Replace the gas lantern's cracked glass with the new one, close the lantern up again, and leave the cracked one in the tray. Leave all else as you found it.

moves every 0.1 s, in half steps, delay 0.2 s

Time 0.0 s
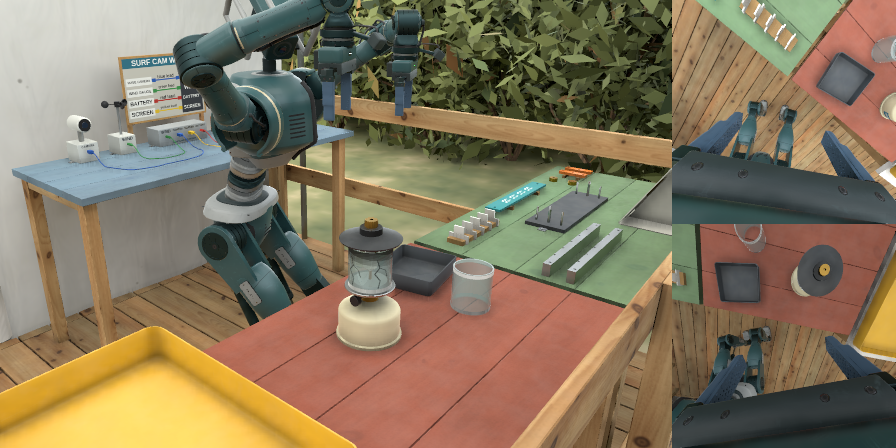C521 R499554541500600501471501404110e430528546 L542568631500600501472501404110e534526705

hold
B500499499
B501496497
B502493495
B502489492
B503485489
B504481487
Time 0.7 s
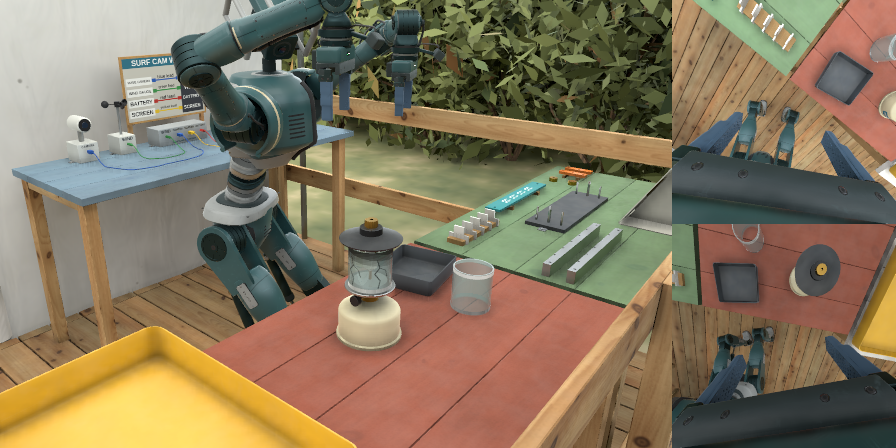C521 R497554538500600500470500404110e428528543 L541568628500600501471501404110e534526700

B504478485
B505476482
B506473480
B506471478
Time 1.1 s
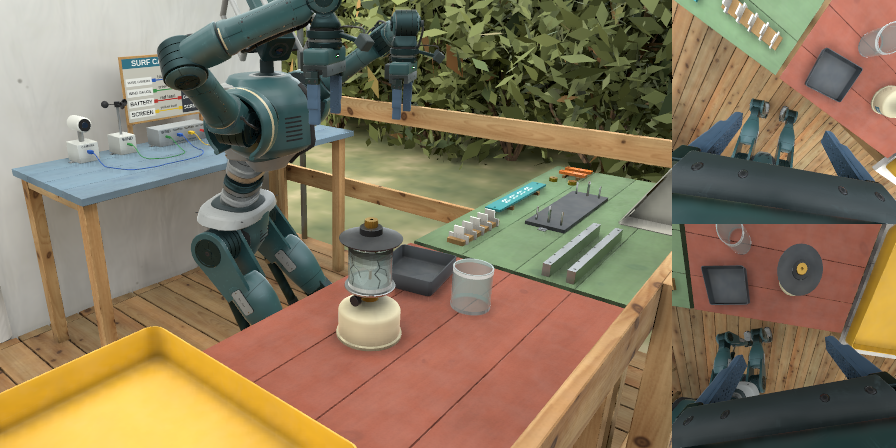C521 R492554529500600500467500406110e423528537 L539568617500600501467501406110e535526691

B506468477
B506466475
B507465474
B507464473
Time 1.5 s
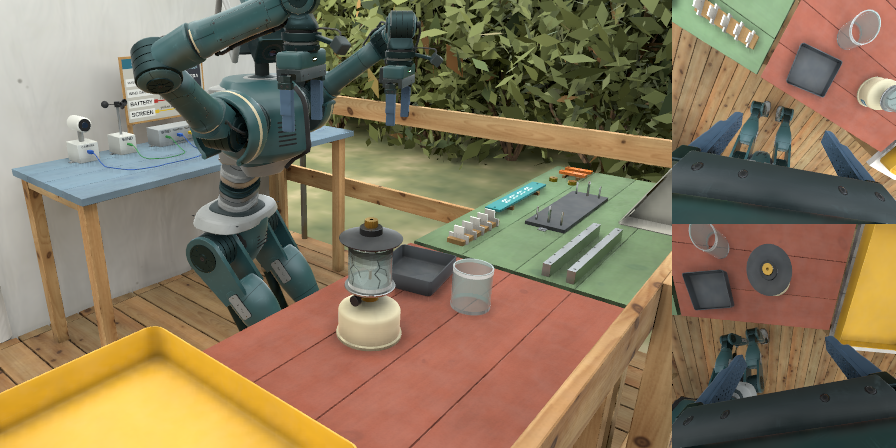C521 R480554511500600500460500408110e410528522 L534568595500600501460501408110e534526666

B507462473
B507462473
B507462472
B507462472
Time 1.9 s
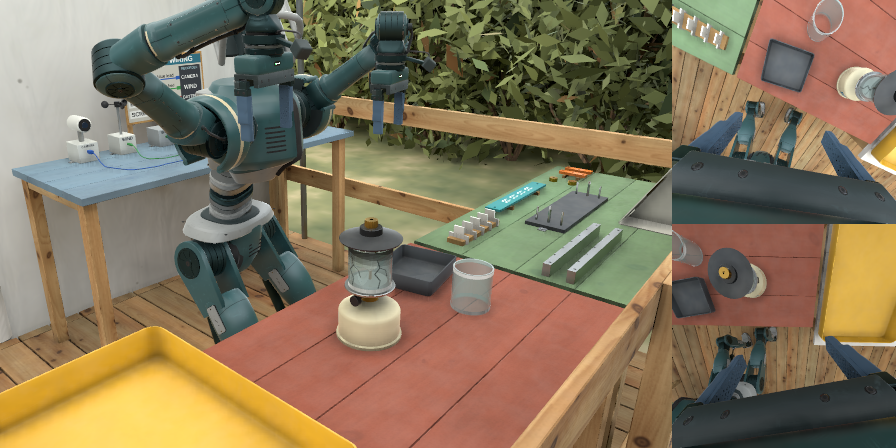C521 R467554494500600500453500412110e400528512 L526568574500600501454501411110e533526647

B507463473
B507464474
B507465475
B507467476
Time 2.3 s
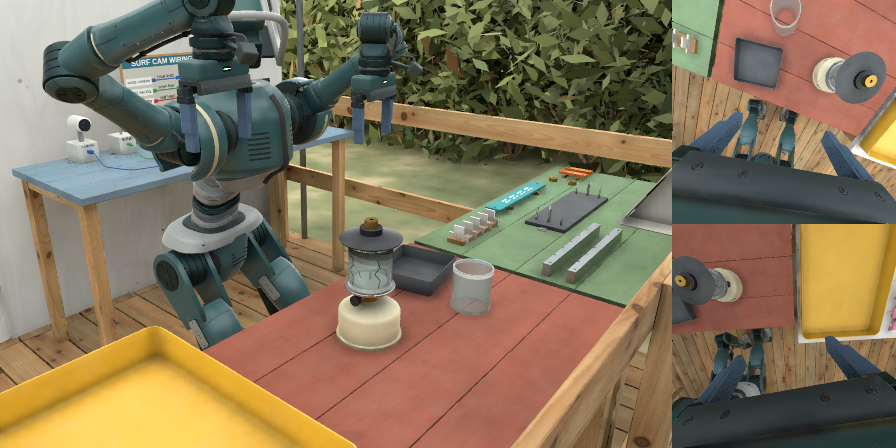C521 R449554476500600500446501416110e385528500 L516568550500600501446501416110e529526623

B506469477
B506471478
B505473480
B505476483
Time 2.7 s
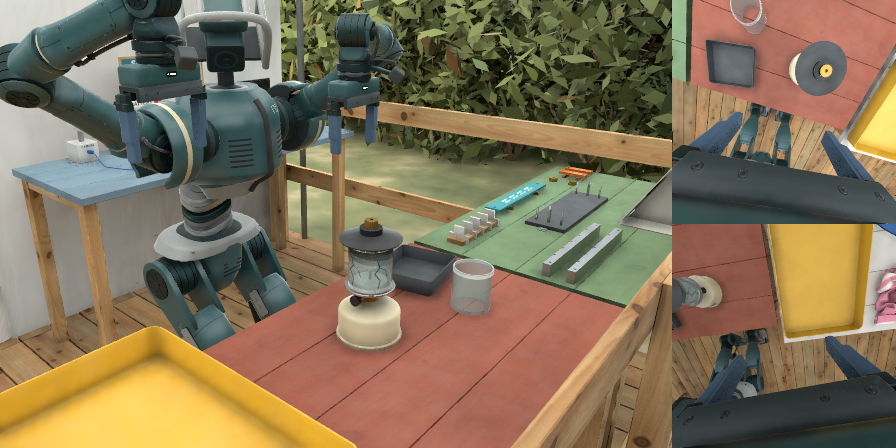C521 R433554461500600501440501420110e371528490 L505568530500600501440501420110e524526602

B504480485
B504483488
B503486490
B502490492
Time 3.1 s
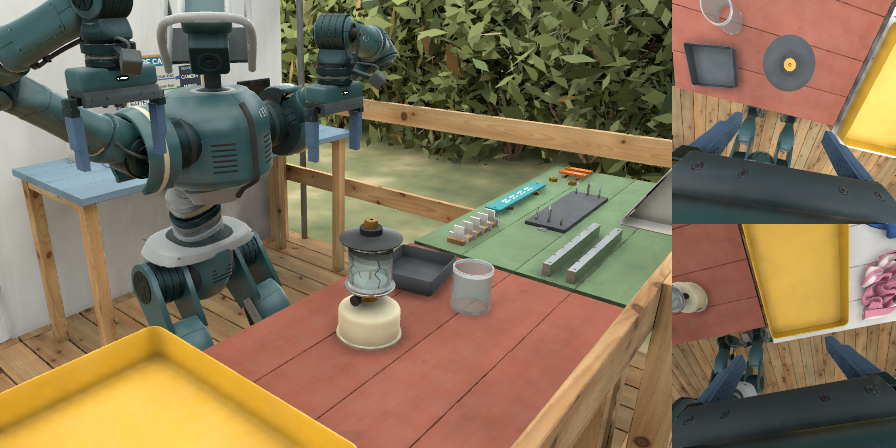C521 R421554451500600501435501424110e360528483 L497568516500600501436501424110e519526586

B501494495
B501497498
hold
hold
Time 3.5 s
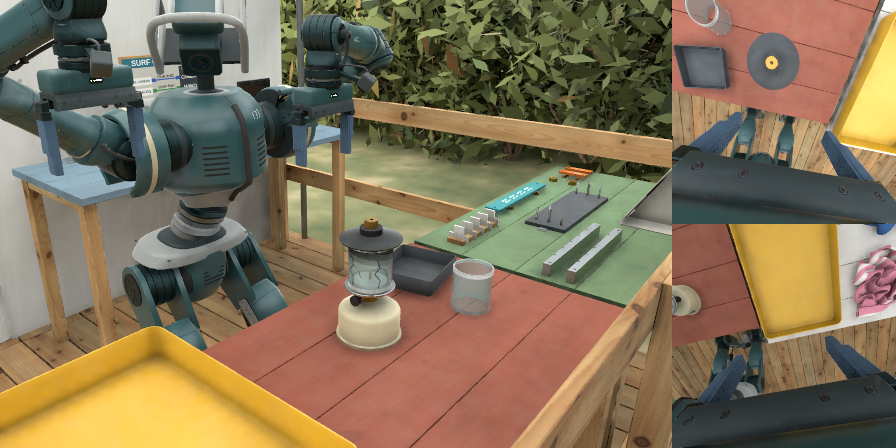C521 R415554447500600500433501425110e355528480 L492568510500600501434501425110e516526579

hold
L509506498500542500460
L520512496500586500460
L526514493500602500460e519528494
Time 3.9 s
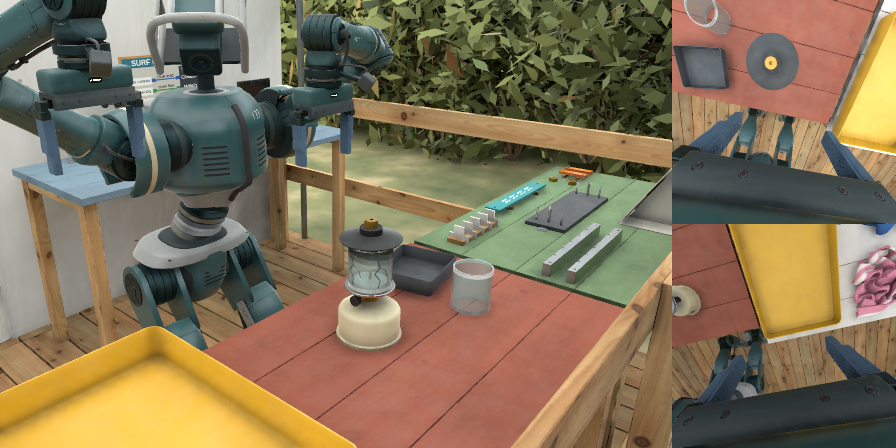C521 R415554447500600500433501425110e355528480 L493568510500600501434501425110e517526580

L524512495500604500460e516524497
L523512496499604498461e516526497
L524516495500604500500e516528497
L524516495500604500500e514528495
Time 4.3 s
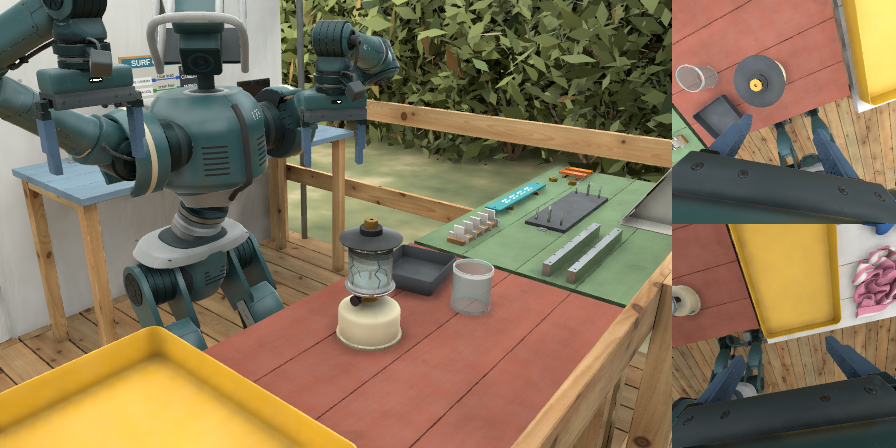C521 R415554446500600500433500425110e355528480 L498571508500600500400500497076e521533578

L523514496500604500500e512526495
L522514494499604498500e510524496
L523516493499604498500e510524496
L523516496500604500500e510524496
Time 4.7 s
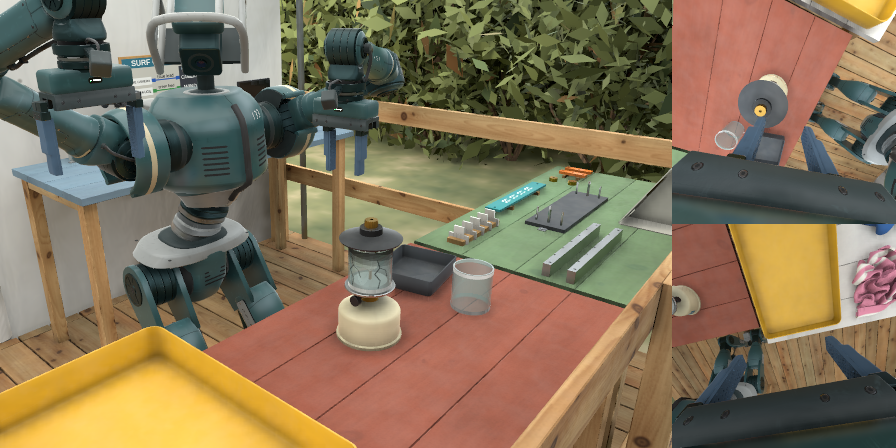C521 R415554446500600500433501425110e355528480 L503574507500600500422500562051e524538577

L523516496500604500500e506510500
L522516494499604498500e504502505
L520518496499604498500e506510500
L520520496500604500500e509520498
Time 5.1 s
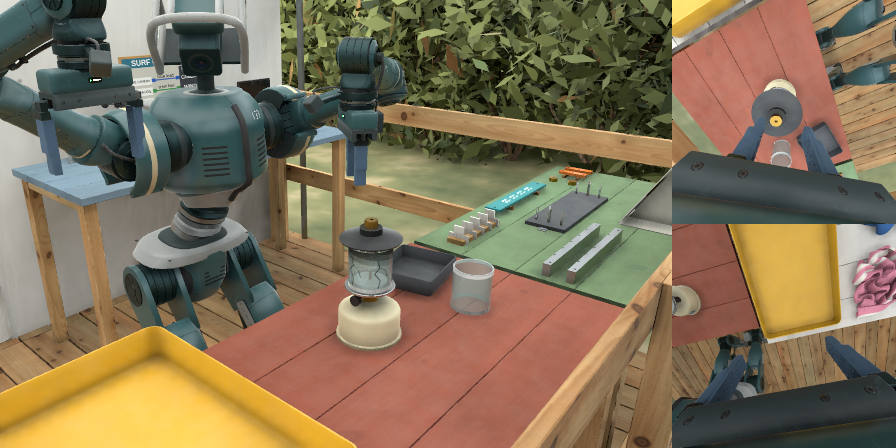C521 R415554446500600500433500425110e355528480 L508577506499600500490500599051e525542576

L517520495500606500500e509522498
L516524497499604498500e509522498
L513526497499602498500e507522499
L509528498499600498500e508522501
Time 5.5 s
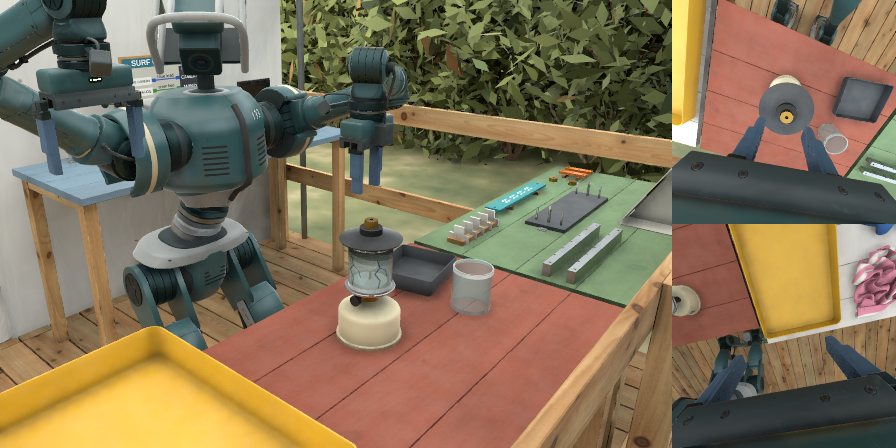C521 R415554446500600500433500425110e355527480 L512581505499600500564500576051e527546576

L504530499499588498500e508520501
L503532500500552500500
L503532500500518500500
L500522500
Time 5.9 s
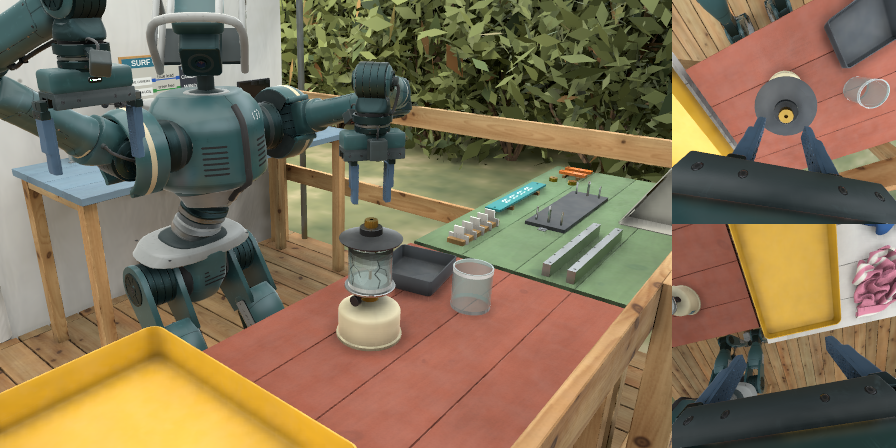C521 R415554446500600500433500425110e355528480 L514588505500600500599500513051e529551576

hold
hold
hold
hold
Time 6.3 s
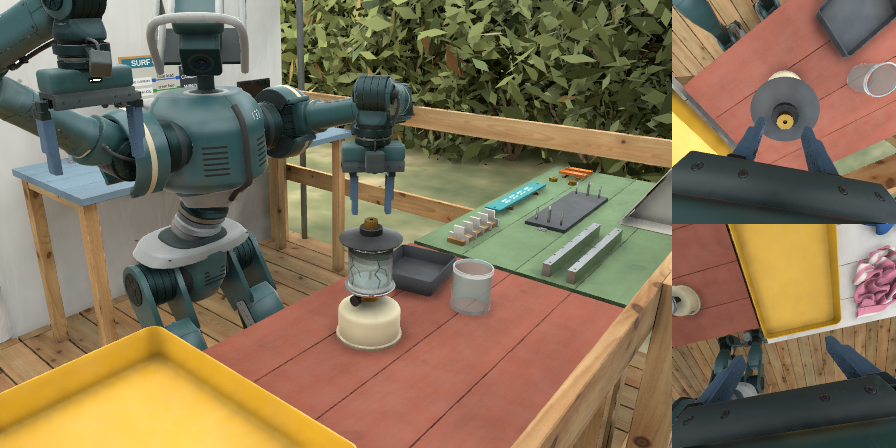C521 R415554446500600500433500425110e355528480 L514592505500600500600500505050e530553577

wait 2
L500516503500500500486
L501532504
L501532504
L501522502500498500500
L500512500
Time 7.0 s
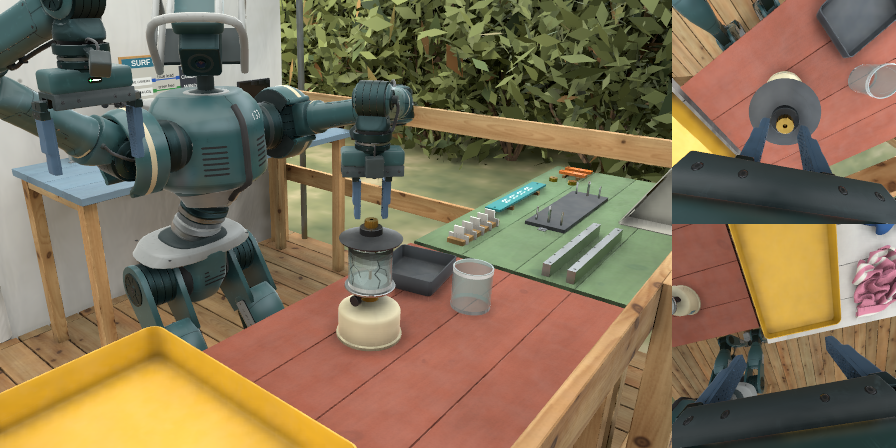C521 R415554446500600500433501425110e355528480 L514596505500600500600500505036e531555577

L500504500
hold
hold
L500500500500500500478
hold
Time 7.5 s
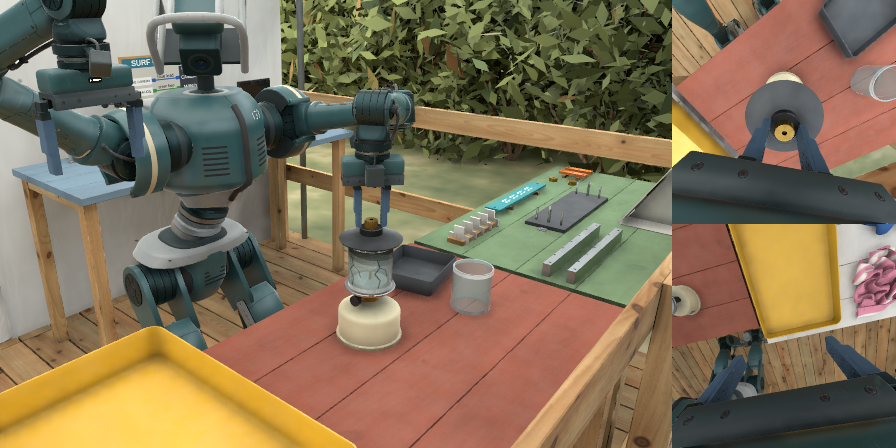C521 R415554446500600500433500425110e355528480 L514599505500600500600500506036e531557578

hold
hold
hold
hold
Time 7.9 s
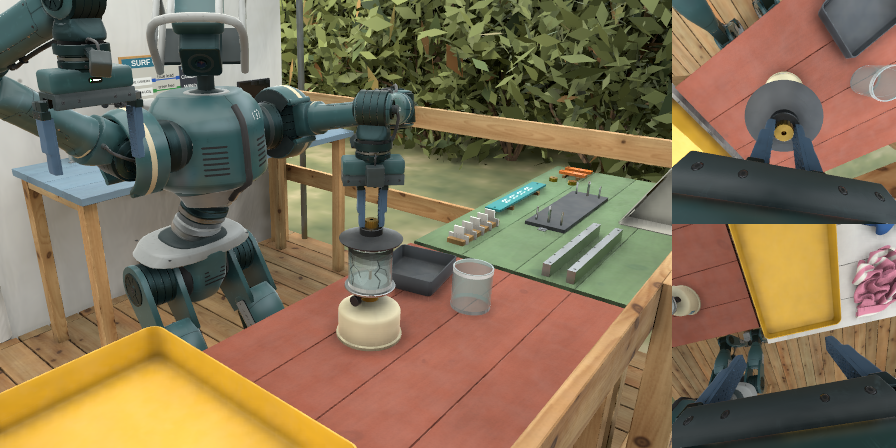C521 R415554446500600500433500425110e355528480 L514599505500600500600500506025e531557578

hold
L500504500
L500504500500490500500
L500506500500474500500
L500506500501448502500
L500504500501418502500e498492501
L500504500501398502500
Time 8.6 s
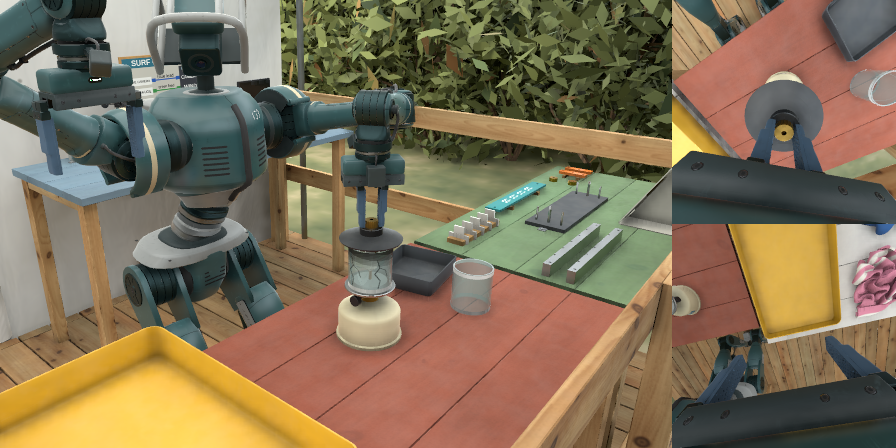C521 R415554446500600500433500425110e355528480 L514599505500600500599500515025e531557578

L498502501500394500500
L498502501500394500500e500492503
L500500500501394502500
L498498501501394502500
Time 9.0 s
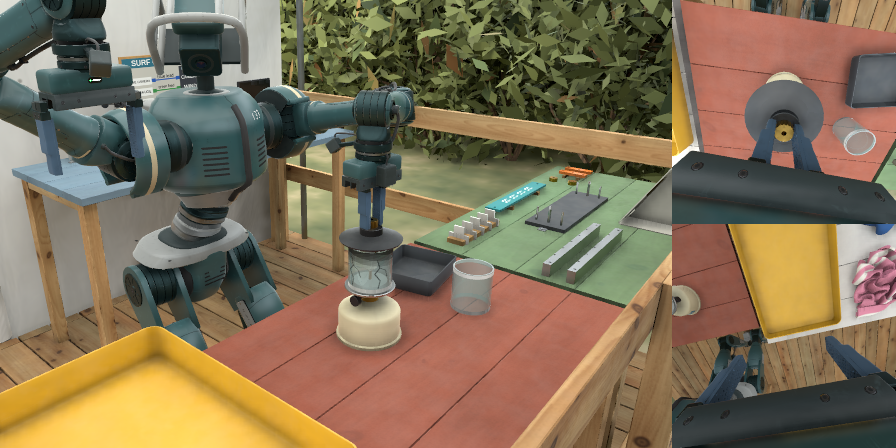C521 R415554446500600500433501425110e355528480 L514599505500600500566500575023e531556578

L498498501500396500500e498488501
L498498501500396500500
L498498501498394501500
L500498500500396503500e498488504
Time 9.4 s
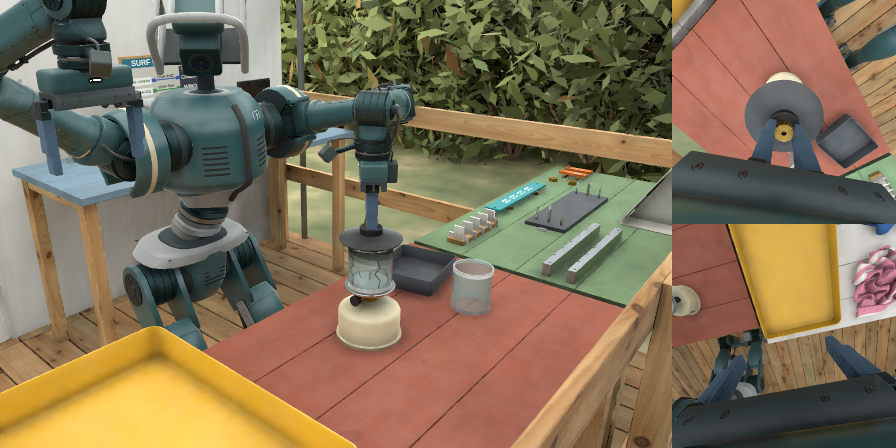C521 R415554446500600500433500425110e355528480 L514599505500600500482500598023e531553578

L500498500500396503500
L500498500500396500500
L500498500500396500500e497486503
L500498500498394501500
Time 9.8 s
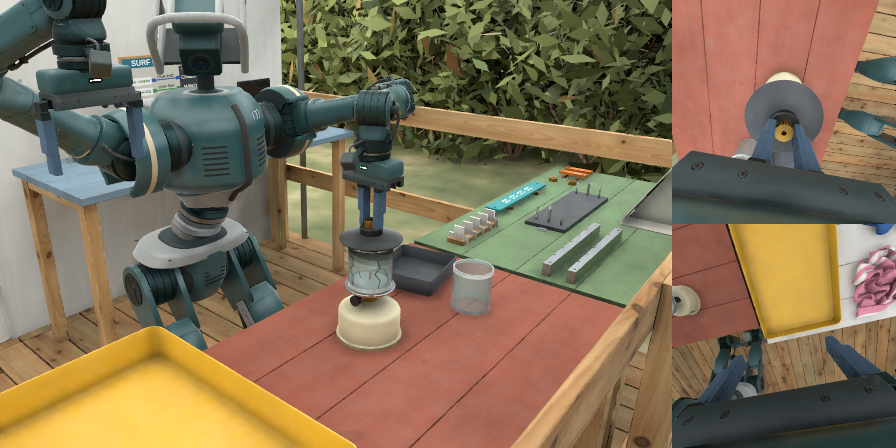C521 R415554446500600500433501425110e355528480 L514599505500600500423500564023e531551579

L500498500498394501500
L500498500498396501500e497486503
L500498500498396501500
L500498500498396501500
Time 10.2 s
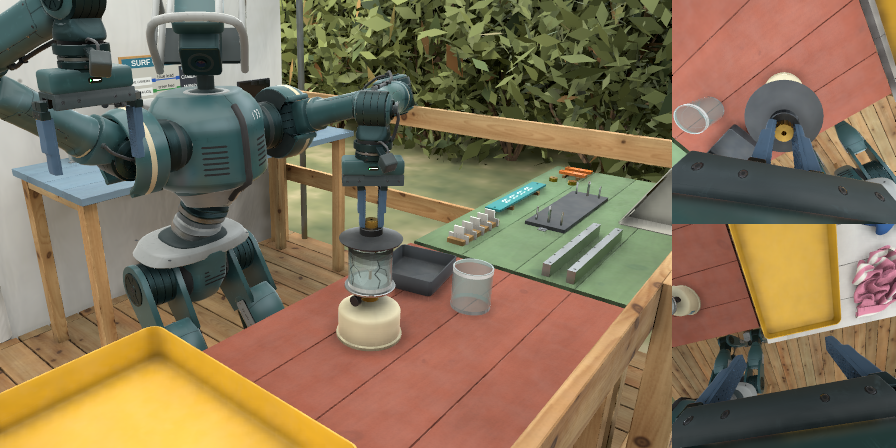C521 R415554446500600500433500425110e355528480 L514599505500600500401500489023e530549579

L500496500498394501500e496486501
L500496500498396501500
L500496500498396501500e494482502
L500496500498396501500
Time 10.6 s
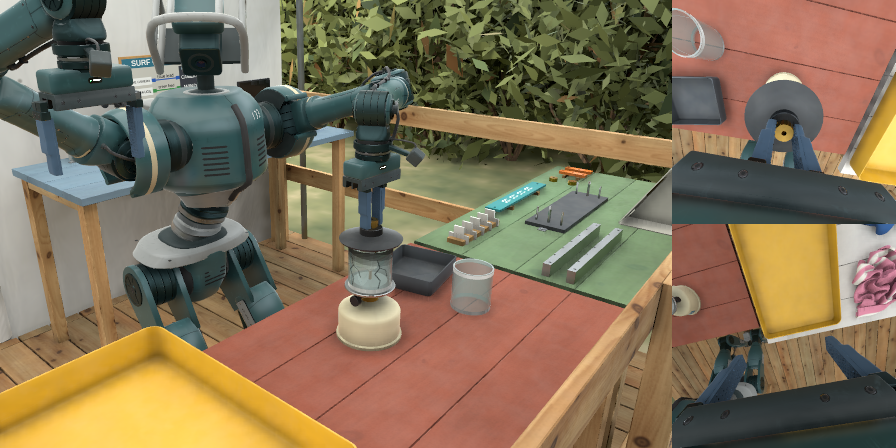C521 R415554446500600500433500425110e355528480 L514599505500600500439501421023e529546579

L500496500498394501500
L500496500498394501500e491478502
L500496500498396501500
L500496500498406501500
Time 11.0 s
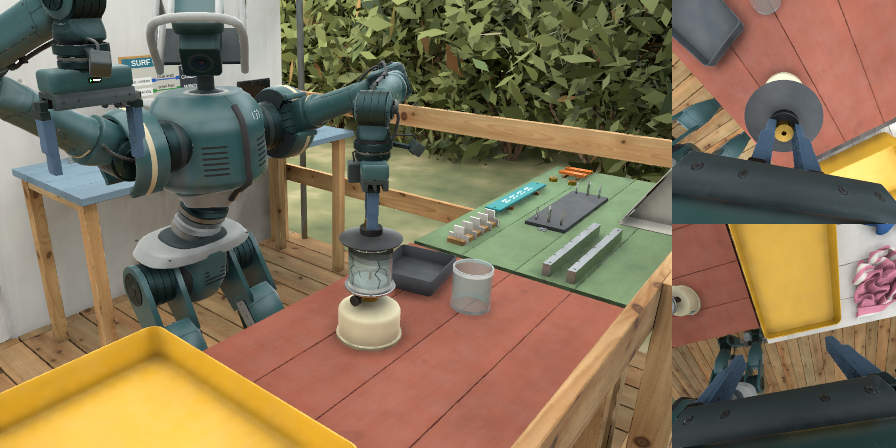C521 R415554446500600500433501425110e355528480 L514599505500600500514500401023e528543579

L500496500500422500500
L500496500500448500500
L500496500498476501500
hold
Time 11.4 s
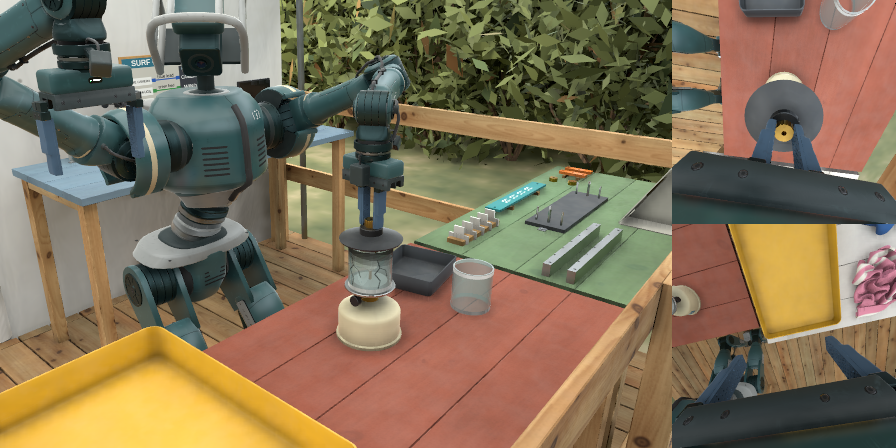C521 R415554446500600500433500425110e355528480 L514599505500600501578500437023e526539579

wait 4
L498494501
hold
hold
hold
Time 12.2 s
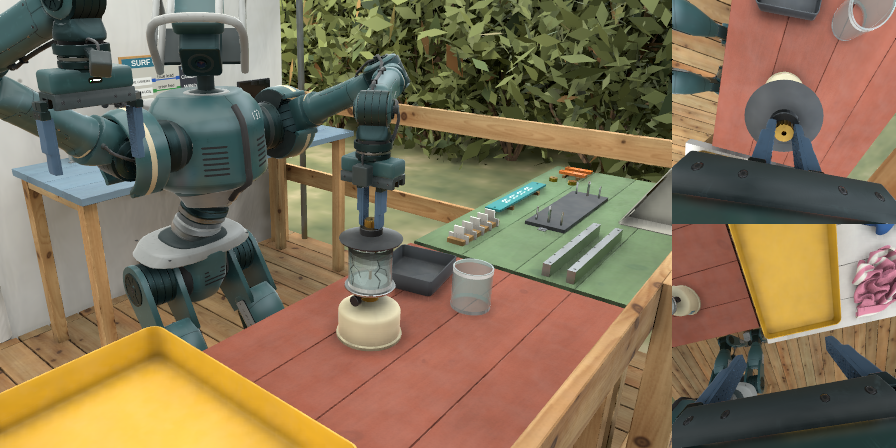C521 R415554446500600500433500425110e355528480 L514599505500600500581500442023e526539580

L500494500500518500511
L500494500500540500500e500500500
L500494500499568498500
L498500501500592500500
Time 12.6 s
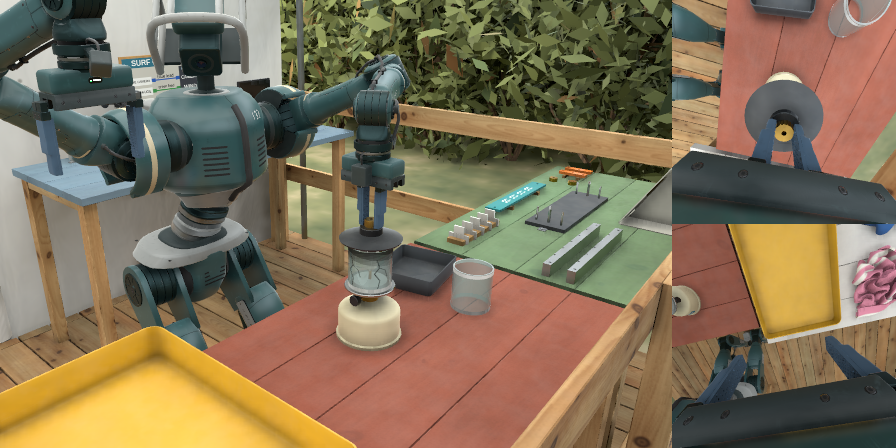C521 R415554446500600500433501425110e355528480 L514598505500600500575500434027e526539580

L500504500500602500500e507516499
L500502500500604500500
L498500501502604499500
L500500500500604500500e506514498
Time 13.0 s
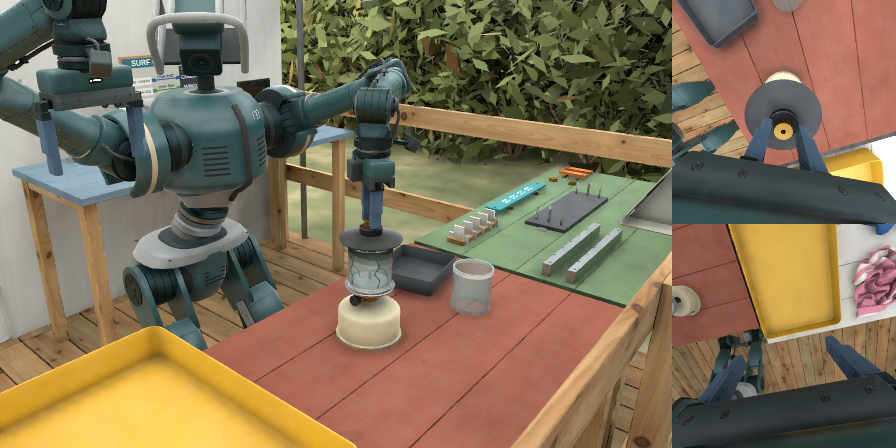C521 R415554446500600500433501425110e355528480 L514598505500600500516500401034e527541580

L500502500500604500500
L500500500499604498500
L500500500499604498500e504512499
L501500502502604499500
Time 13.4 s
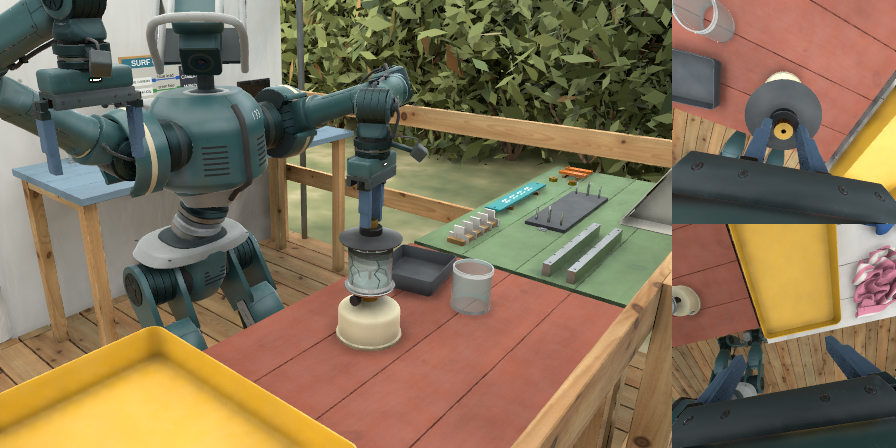C521 R415554446500600500433500425110e355528480 L514598505500600500441500420034e529545579

L500500500502604499500
L499500498500604500500e503512497
L500500500500604500500
L501500502500604500500
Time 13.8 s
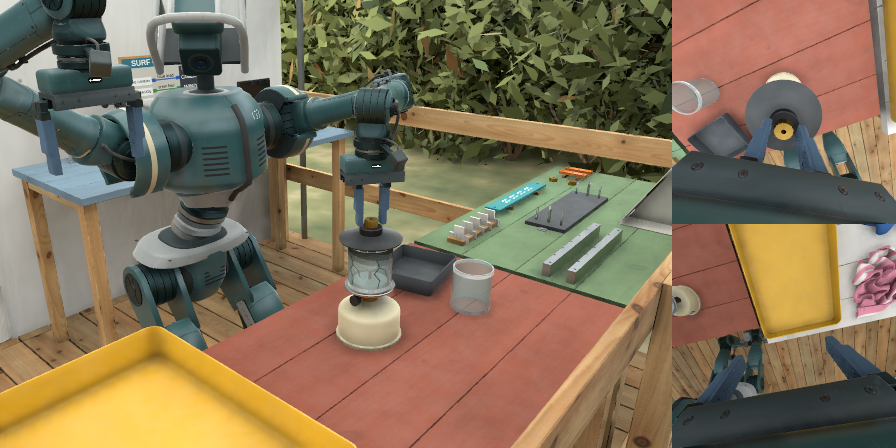C521 R415554446500600500433501425110e355528480 L514598505500600500401500486034e530548579

L500502500500604500500e502508499
L500500500499604498500
L500498500499604498500
L500500500500604500500e500508497
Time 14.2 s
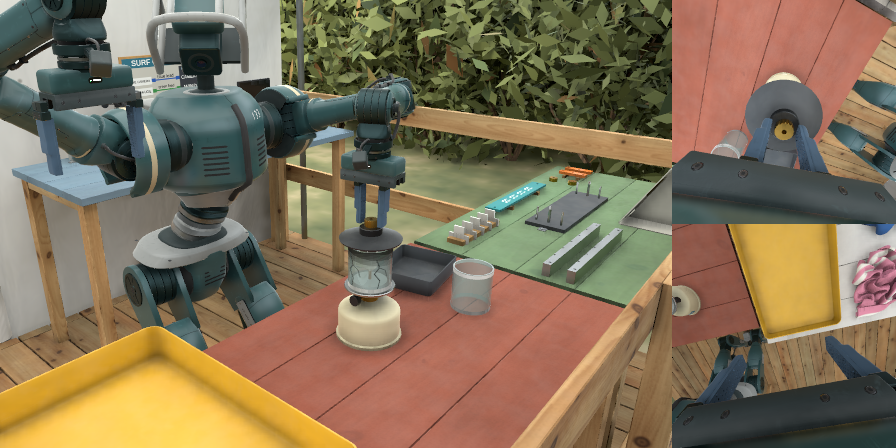C521 R415554446500600500433500425110e355528480 L514598505500600500421500561034e530551579

L500502500500604500500
L500500500499604498500
L500500500499604498500e502506499
L500500500502604499500
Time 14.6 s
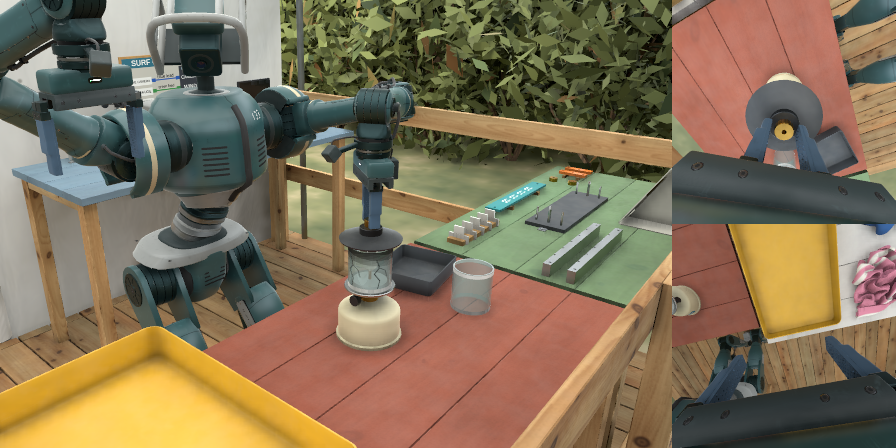C521 R415554446500600500433501425110e355528480 L514598505500600500489500599034e531553578

L500500500502604499500
L500500500500600500500e502506499
L500500500500586500500
L500500500500566500500
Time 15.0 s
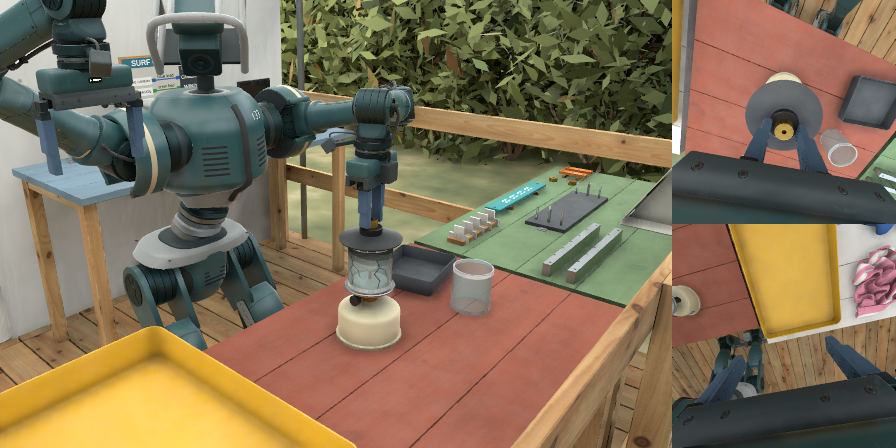C521 R415554446500600500433501425110e355528480 L514598505500600501563500578034e531555578

L500500500500538500500
L500500500
hold
hold
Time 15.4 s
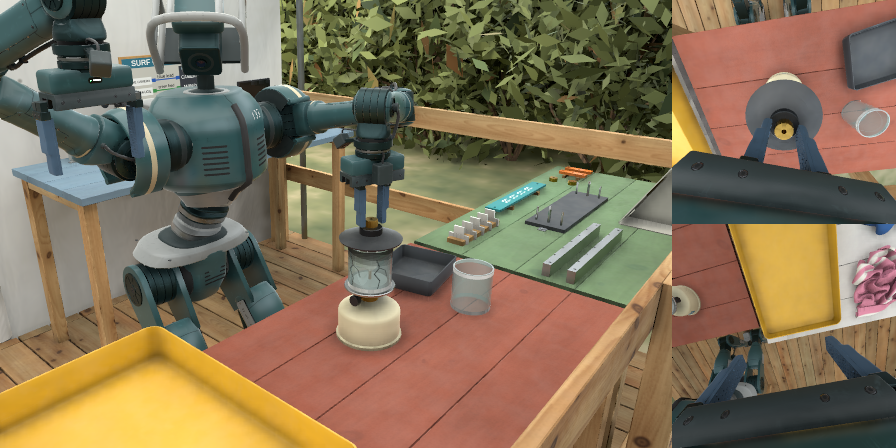C521 R415554446500600500433500425110e355528480 L514598505500600501589500546034e531556577

hold
hold
L500504500
hold
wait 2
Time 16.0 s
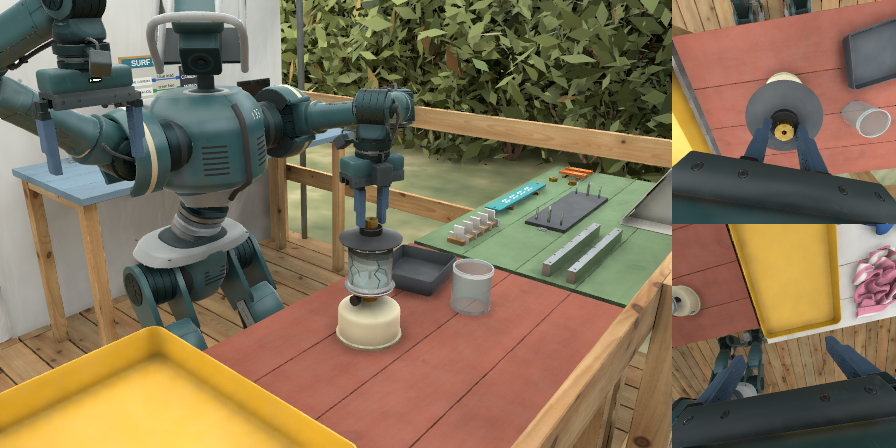C521 R415554446500600500433501425110e355528480 L514598505500600501589500546034e531556577

L500500500498500501485
hold
L500500500500500500500
hold
hold
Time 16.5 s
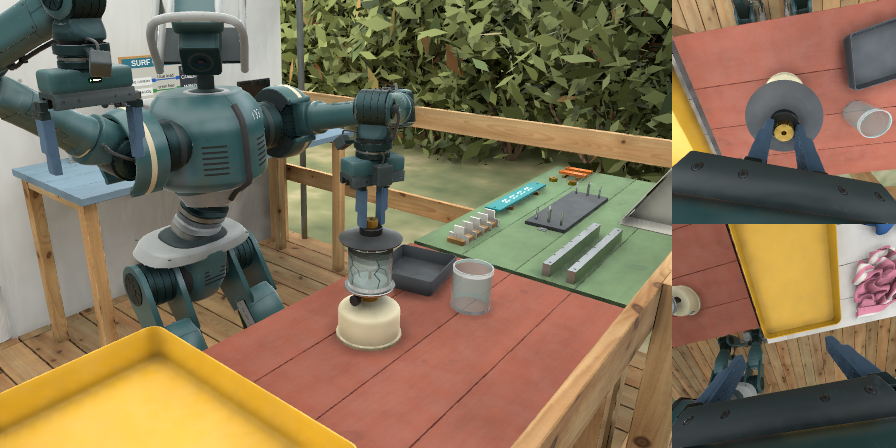C521 R415554446500600500433500425110e355528480 L514599505500600500589500546026e532556578

L500500500500500500494
L500500500500486500500
L500500500500464500500
L500500500500438500500e498490501
L500500500500414500500
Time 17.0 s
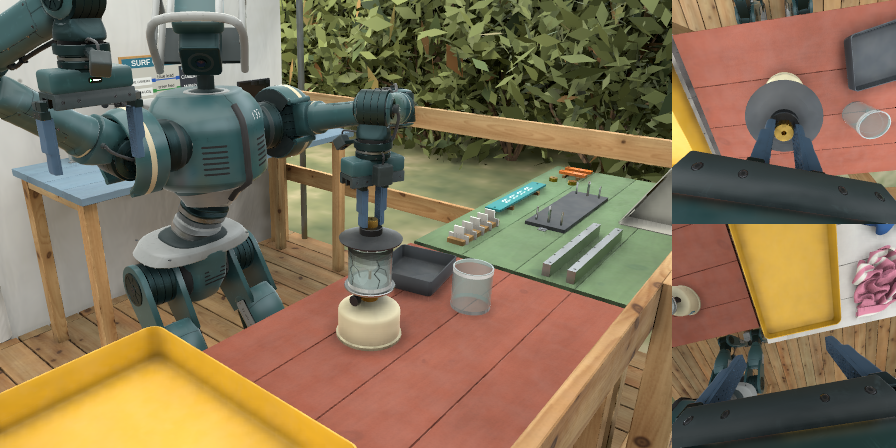C521 R415554446500600500433500425110e355528480 L514599505500600500587500550025e531556578

L500500500500402500500
L500498500500398500500e498490501
L500498500500398500500
L500500500501398502500
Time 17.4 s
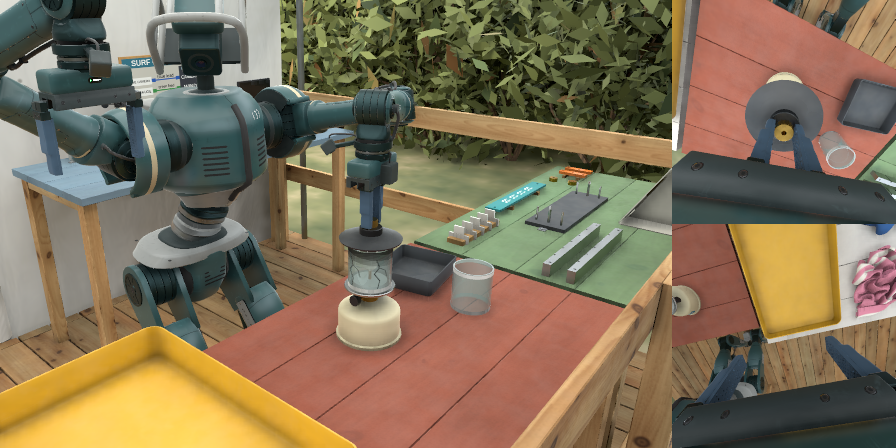C521 R415554446500600500433501425110e355528480 L514599505500600500543500590025e531555578

L500500500501396502500e497490500
L500498500500396500500
L500498500500398500500
L500498500500398500500e497486503
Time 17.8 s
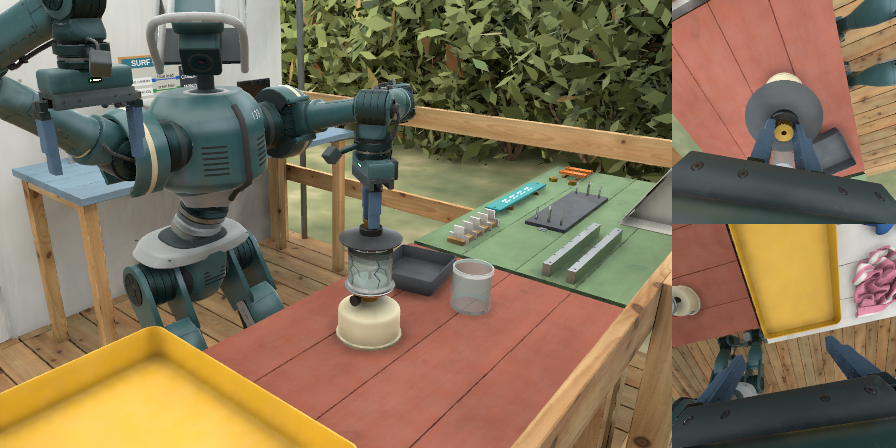C521 R415554446500600500433500425110e355528480 L514599505500600500466500594025e531553578

L500498500500398500500
L500498500501398502500
L500498500501396502500e496486501
L500498500500396500500
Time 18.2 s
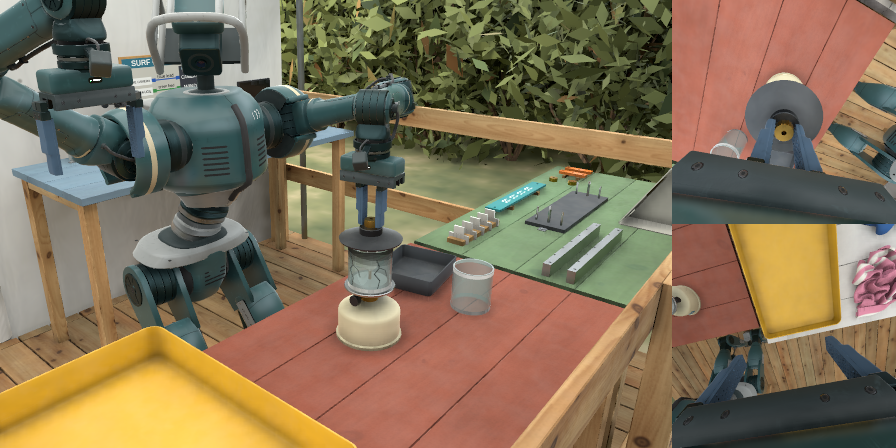C521 R415554446500600500433500425110e355528480 L514598505500600500406500534025e530550579

L500498500498398501500
L500498500498398501500e497486503
L500498500500396500500
L500498500500396500500
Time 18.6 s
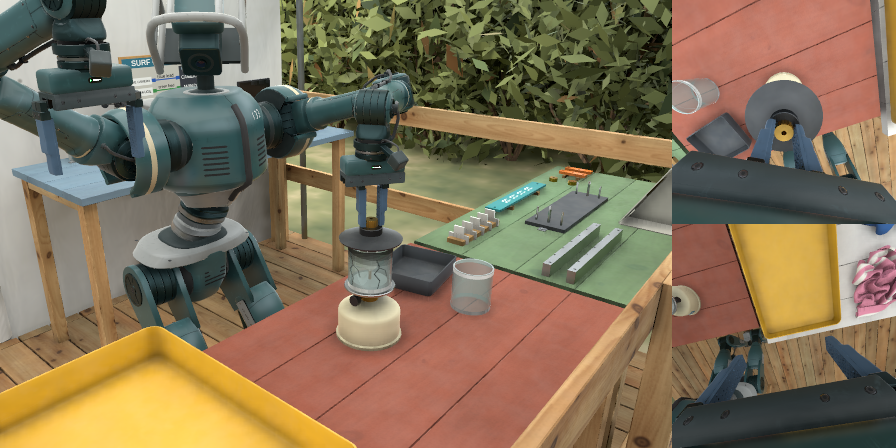C521 R415554446500600500433500425110e355528480 L514598505500600500409500457025e530547579

L500498500500398500500e494484502
L500498500498398501500
L500498500498396501500
L500498500500396500500e493482501
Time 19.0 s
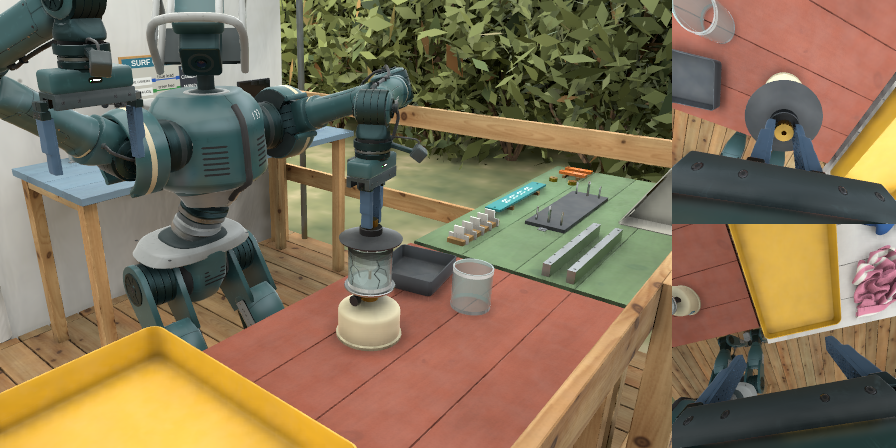C521 R415554446500600500433500425110e355528480 L514598505500600500457500410025e529545579

L500498500500396500500
L500498500498398501500
L500498500498408501500e491482502
L500498500500424500500
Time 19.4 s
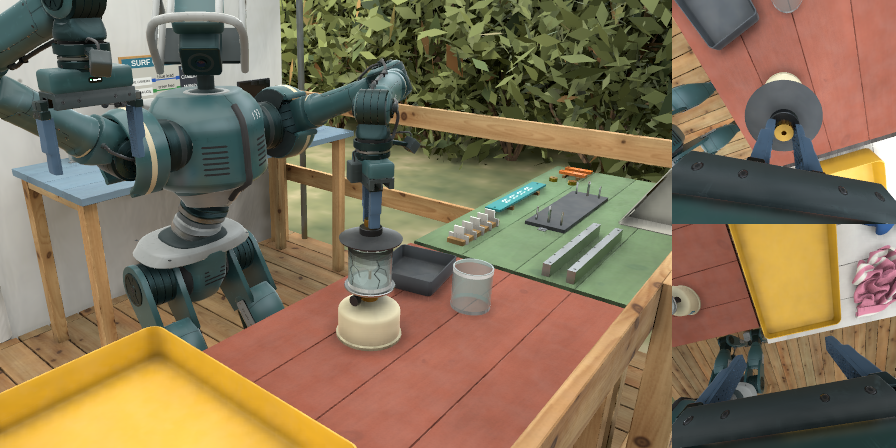C521 R415554446500600500433500425110e355528480 L514598505501600500534500406025e528542580

L500498500500448500500
L500498500500476500500
hold
hold
